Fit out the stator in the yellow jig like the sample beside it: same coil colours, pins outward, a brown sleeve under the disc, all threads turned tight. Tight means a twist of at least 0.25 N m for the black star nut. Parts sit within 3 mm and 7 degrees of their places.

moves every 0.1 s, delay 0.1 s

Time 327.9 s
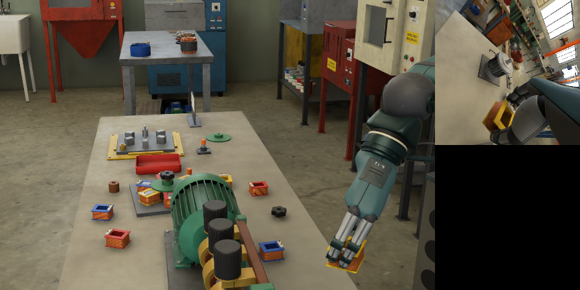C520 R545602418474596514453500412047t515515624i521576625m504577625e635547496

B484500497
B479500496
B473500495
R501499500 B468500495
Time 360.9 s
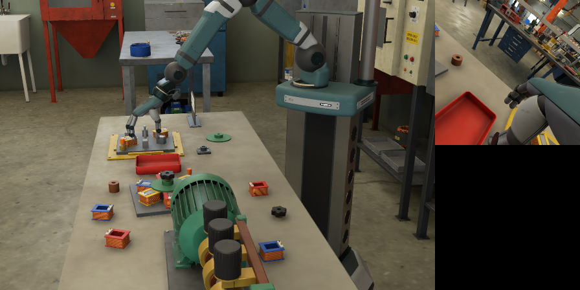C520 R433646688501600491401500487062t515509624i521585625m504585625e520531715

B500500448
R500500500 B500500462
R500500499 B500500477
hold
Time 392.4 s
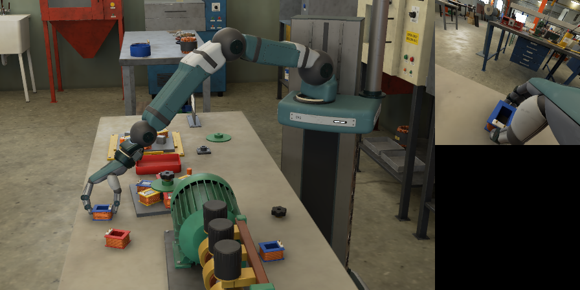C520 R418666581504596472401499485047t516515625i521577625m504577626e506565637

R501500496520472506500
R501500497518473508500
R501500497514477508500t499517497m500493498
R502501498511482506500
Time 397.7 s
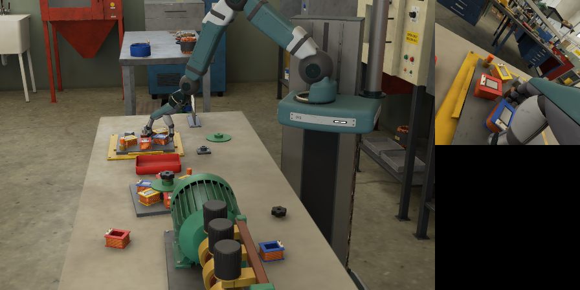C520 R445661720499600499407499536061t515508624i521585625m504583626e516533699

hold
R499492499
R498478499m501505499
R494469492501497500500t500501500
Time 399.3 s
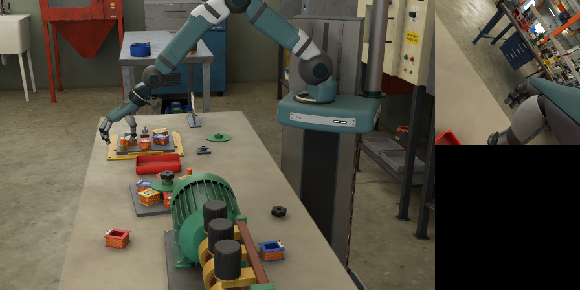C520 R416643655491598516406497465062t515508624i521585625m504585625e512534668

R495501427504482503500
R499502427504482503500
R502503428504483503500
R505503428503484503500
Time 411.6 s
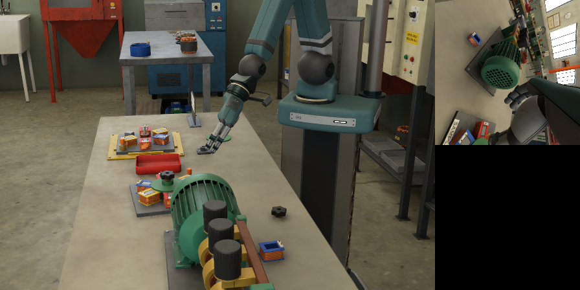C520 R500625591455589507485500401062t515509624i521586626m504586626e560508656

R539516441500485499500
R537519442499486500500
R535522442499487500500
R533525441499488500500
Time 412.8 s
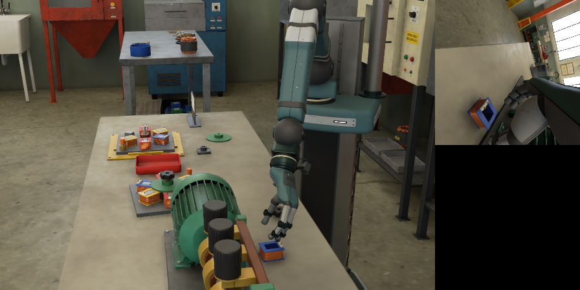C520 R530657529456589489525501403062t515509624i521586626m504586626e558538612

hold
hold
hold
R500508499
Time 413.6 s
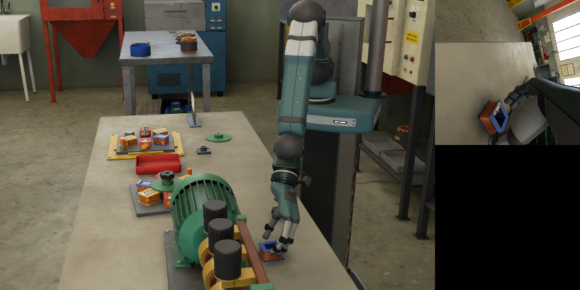C520 R530664528457589489524500403062t515509624i521586626m504586626e557543608

hold
hold
hold
Rt500512500i500489500m501488500
hold
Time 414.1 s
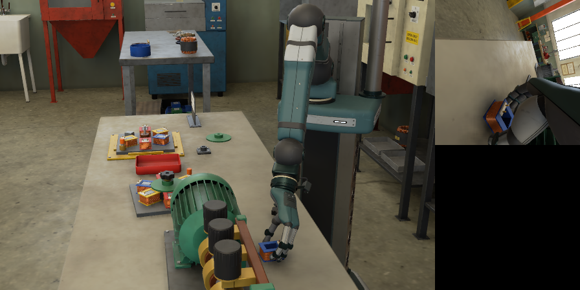C520 R530666528457589489524500403061t515509624i521585626m504585626e557544608

Rt500512500i500489500m500488500
Rt500502499i500498499m500498499
Rt501505499i500497499m500499499
Rt501512498i500494499m500497499
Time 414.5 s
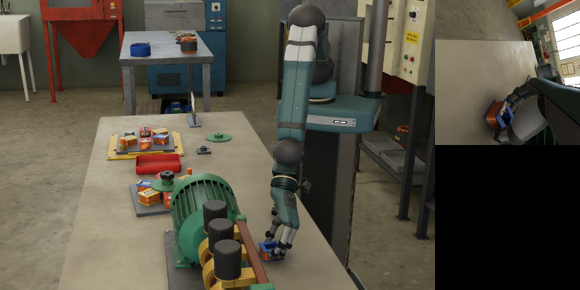C520 R530666528457589489524500403042t515518624i521575625m504575626e557544608

Rt501514498i500492499m500495499
Rt501515497i500490498m500493498
R499500500501504496500t501515497i500489498m500492498
R498500499502510490500
R497499499502517485500
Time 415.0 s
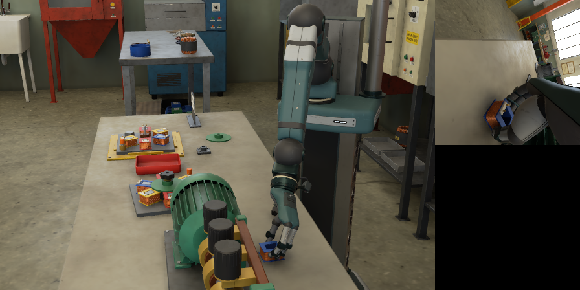C520 R530666528460591492520500402039t515520624i521574625m504574625e556544608

R497499499501523480500
R496500499499527479500
R496500500498528479500
R496500501496528480500
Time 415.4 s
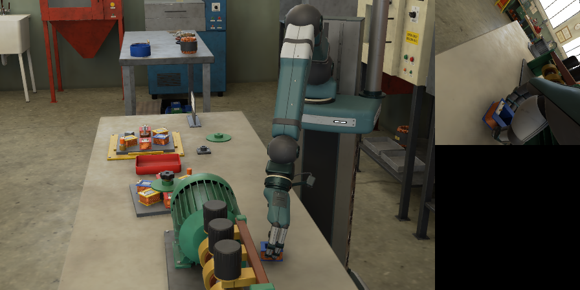C520 R530666528487599501485499401039t515520624i521574625m504574625e554545608

R497501501493529480500
R497501502491529481500
R497501503489528482500
R497502504486528482500
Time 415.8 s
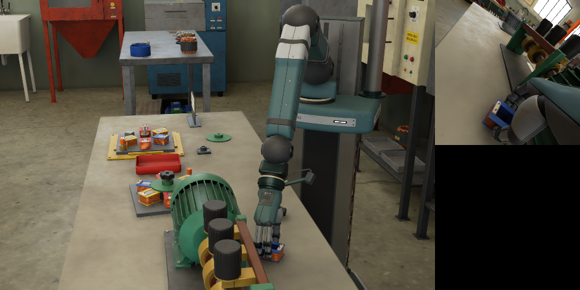C520 R529666528515598490445500416039t515520624i521573625m504574625e552544609

R498502504484527483500
R499502504482524484500
R499503504481521485500
R499503504485515489500
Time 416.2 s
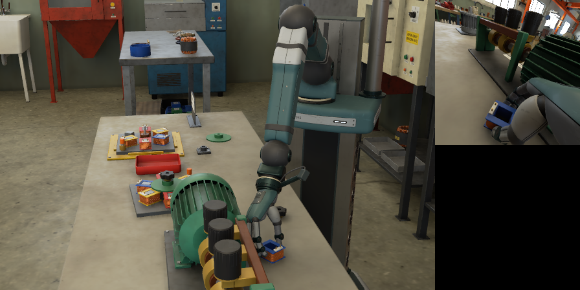C520 R529666528529586459418500442039t515520624i521573625m504574625e551546608

R500501502492507495500
hold
hold
hold
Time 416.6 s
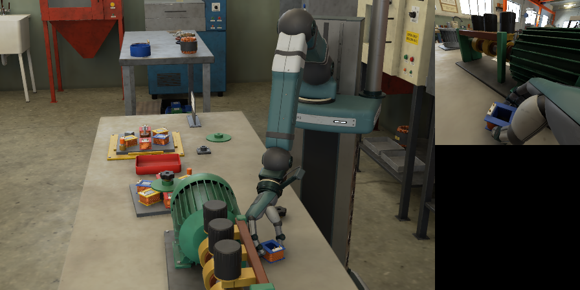C520 R529667529530579447413500451039t515520624i521573625m504574625e550547608

R500501501495503498500
R500499502491506495500
R500488501493505496500
R500473500
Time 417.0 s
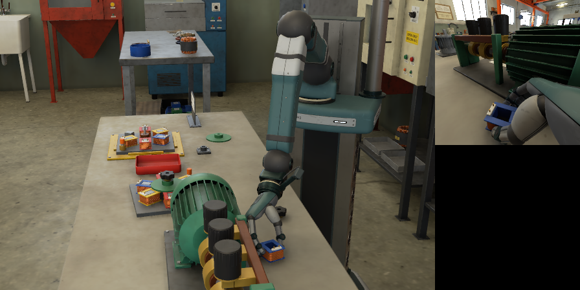C520 R529665529530573439410500456039t515520624i521573625m504574625e550547608

R500464500
R500462500
R500463500t500516497m501494499
R501463500
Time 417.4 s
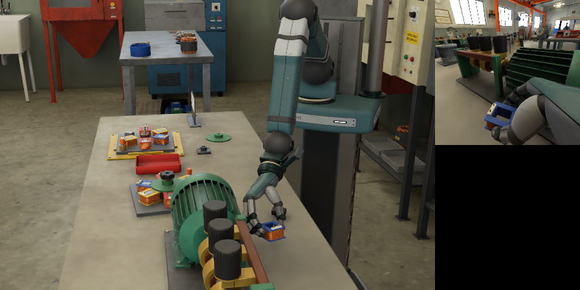C520 R529649529530573438410500456039t515520624i521573625m504574625e553536615

R501463500
R501463499
R500464500
R500464500
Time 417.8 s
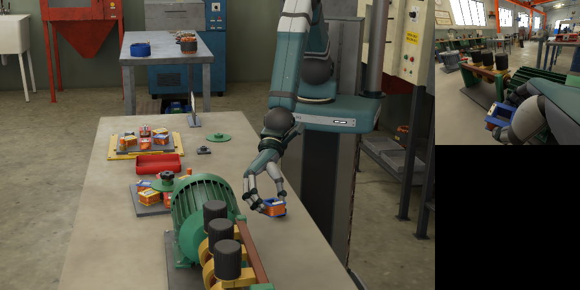C520 R529634529530573438410500456039t514520624i521573625m505574626e556526623

R500463500
R498463500
R487465504500502500500
R473470509500505500500
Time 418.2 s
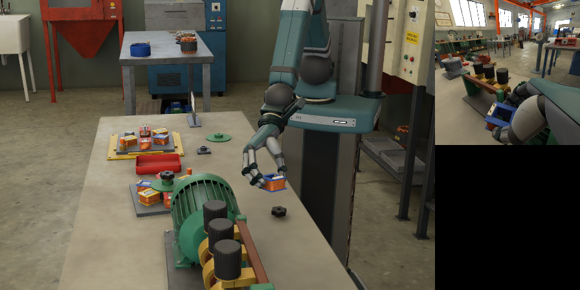C520 R527618530529573438410500457039t514520624i521573625m505574626e559518633

R456482515501508500500t503516497i499491498m500493498
R444493521501510500500
R438499526501511501500
R438500530501511501500
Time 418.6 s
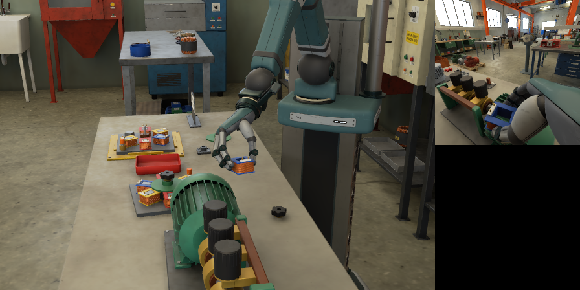C520 R505614538520574436405500470039t515520624i521573625m504574625e554517638

R439500533502512500500
R441500536502512500500
R442500539502511501500
R444499542501511501500
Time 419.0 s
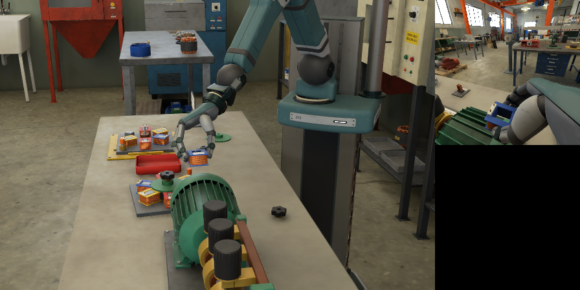C520 R479614552509576435401500487039t515520624i521573625m504574625e546517642

R446499544501512501500
R448500546502511500500
R450500549502511500500
R452500552502512500500
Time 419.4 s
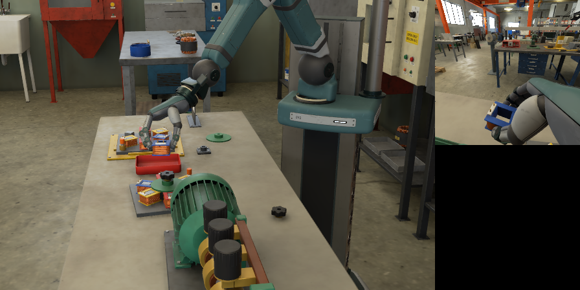C520 R457614571498577436400500503039t515520624i521573625m504574625e539518648

R455500554501511500500
R457499555501511501500
R460499557502511500500
R462499559502511500500
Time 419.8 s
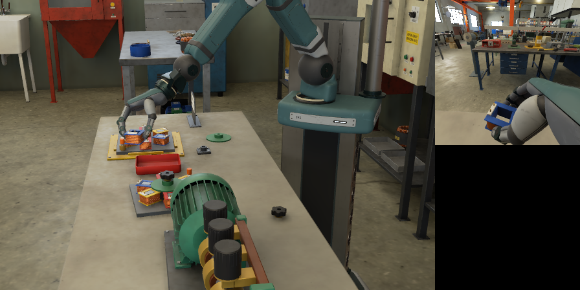C520 R439614593488578439402500520039t515520624i521573625m504574625e534518654

R465499561502511500500
R468500562501511500500
R471500563501511500500
R474499564502511499500
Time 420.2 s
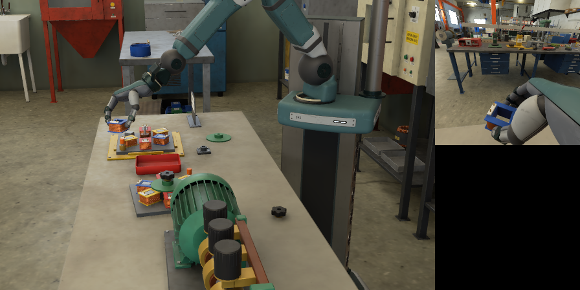C520 R424614619478580443407500536039t515520624i521573625m504574625e529519662

R477499566502511499500
R479499567501511500500
R482500567501511500500
R485501566501511499500
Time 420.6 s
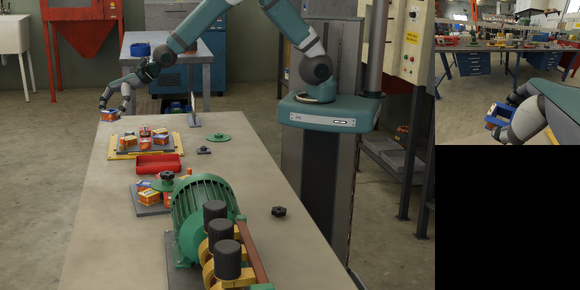C520 R415614647470581449414500551039t515520624i521573625m504574625e526520671

R490505562501510499500
R493512554501508500500
R496522534501505500500
R498529516
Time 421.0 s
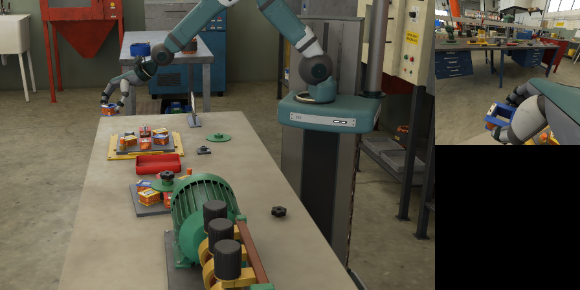C520 R411619668465582454420500560039t515520624i521573625m504574625e523523677

R500532506
R501531502
R501531501500500500500
R500531500
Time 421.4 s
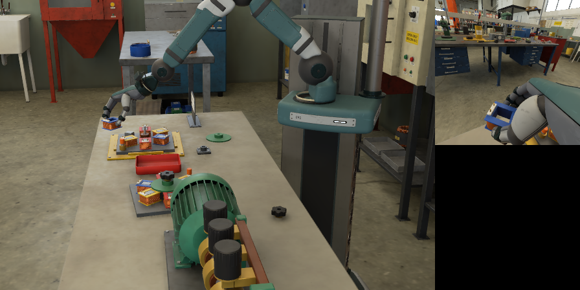C520 R411633669465582454421500561039t515520624i521573625m504574625e516529678

R500531500
R500531500
R501531500t500516497
R501531500
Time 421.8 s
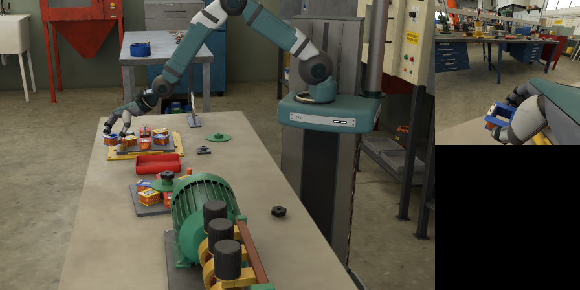C520 R411647669465582454421500561039t515520624i521573625m504574625e509537678

R500531500
R500530501
R501528501
R501525501
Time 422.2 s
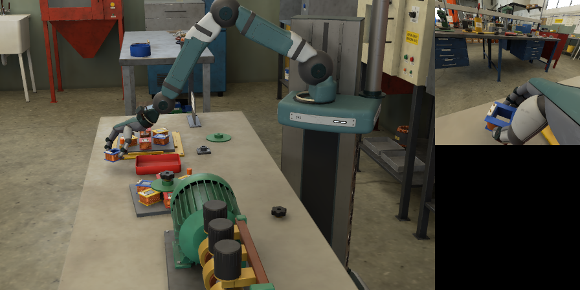C520 R411660669465582454421500561039t514520624i521573625m504574625e503546678

R500519500
R501514500
R501507500
hold
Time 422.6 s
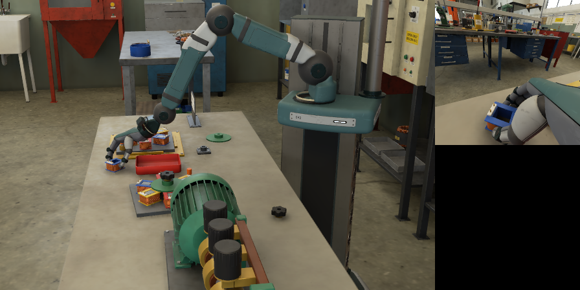C520 R411666669465582454421500561039t514520624i521573625m504574625e501551678

hold
R500501500t501508498i500496499m500497499
Rt499500500i500499500m500499500
R500500500t500498500i500502500m500502500
Rt500496500i500504500m500504500
Rt500490500i500511500m500511500
Rt500486500i500514500m500514500
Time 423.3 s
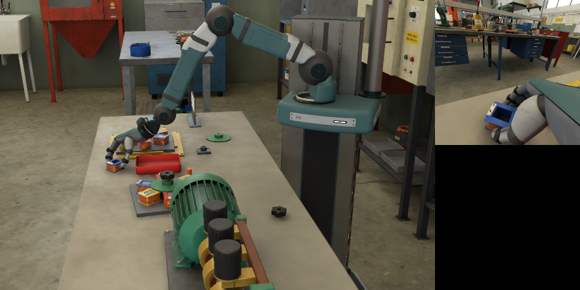C520 R411667669465582454421500561046t514516624i521577625m504577625e501551678

Rt500490500i500510500m500510500
Rt501495500
hold
hold
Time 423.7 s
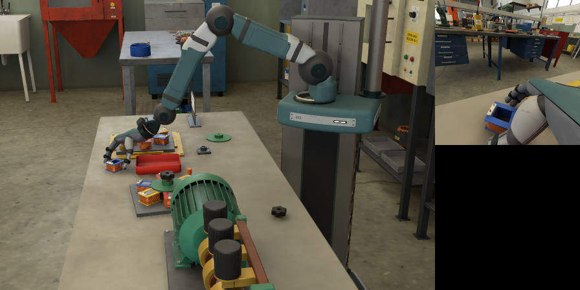C520 R411667669465582454421500561070t515504624i521589625m504589625e501551678

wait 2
R500492500
R500478500
R498467497503497500500
R496463491508492500500
